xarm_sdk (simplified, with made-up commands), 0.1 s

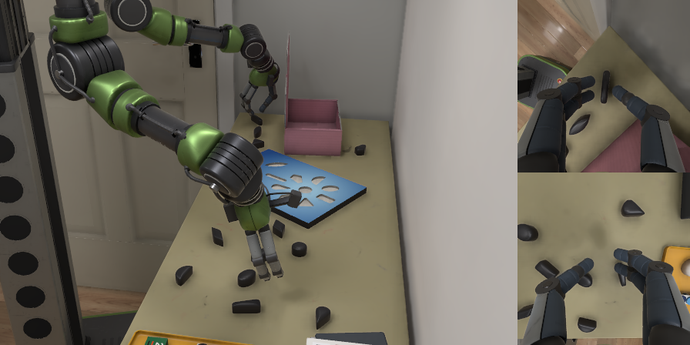R 372 -432 872, 26 -13 -96, -18 -98 9, 28, tips 0 -23 145, 12 22 146, -12 22 146. L 490 382 846, -17 21 -96, 94 34 -9, 24, tips 0 21 145, 12 -21 147, -12 -21 147. Base. Camera 200 -1261 1487, 16 88 -46, 98 -18 0
right.set_servo_cartesian([372.5, -432.0, 871.6, 174.8, -16.2, -8.7])
right.set_gripper_position(191)
right.move_thumb(0.0, -23.0, 145.1)
right.move_index(11.5, 22.3, 146.2)
right.move_middle(-11.5, 22.3, 146.2)
left.set_servo_cartesian([490.4, 382.4, 845.8, -174.7, -14.9, 108.4])
left.set_gripper_position(165)
left.move_thumb(0.0, 21.1, 145.4)
left.move_index(11.5, -20.5, 146.7)
left.move_middle(-11.5, -20.5, 146.7)
base.move(0.0, 0.0, 0.0)

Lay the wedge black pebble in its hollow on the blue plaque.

right.set_servo_cartesian([336.5, -454.9, 864.0, 174.8, -15.6, -8.2])
right.move_thumb(0.0, -23.1, 145.0)
right.move_index(11.5, 22.5, 146.2)
right.move_middle(-11.5, 22.5, 146.2)
left.set_servo_cartesian([490.5, 382.3, 845.9, -174.7, -14.9, 108.4])
left.set_gripper_position(168)
left.move_thumb(0.0, 21.3, 145.5)
left.move_index(11.5, -20.8, 146.8)
left.move_middle(-11.5, -20.8, 146.8)
